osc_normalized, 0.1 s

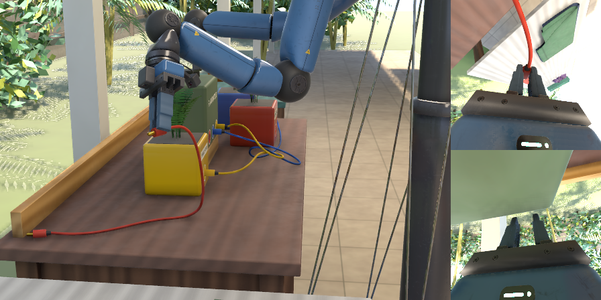R 692 220 1076, 55 37 -75, -56 83 0, 30. L 174 652 1085, -39 44 -81, -88 9 47, 16. Base. Camera -718 1470 1361, 64 -72 -26, -75 -66 -1

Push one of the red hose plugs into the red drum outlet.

[0.000, 0.000, 0.000, 0.000, 0.000, 0.000, 0.37, -0.050, -0.082, 0.103, -0.004, 0.046, -0.099, 1.00, 0.000, 0.000, 0.000]
